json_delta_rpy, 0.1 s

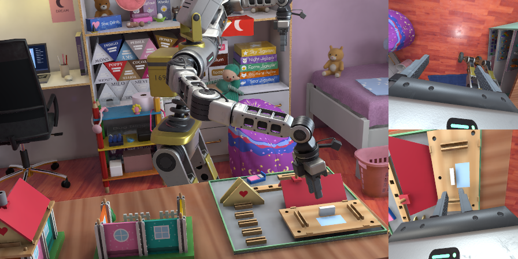R 523 -503 915, 20 11 -97, 49 -87 0, 26. L 363 420 1151, 0 0 -100, 0 -100 0, 110. Base. Camera 518 -1765 1608, -25 90 -36, 97 24 -6

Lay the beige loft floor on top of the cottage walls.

{"right": {"position": {"x": 10.9, "y": 5.2, "z": -7.6}, "rotation": {"roll": -0.1, "pitch": -0.1, "yaw": -2.2}}}
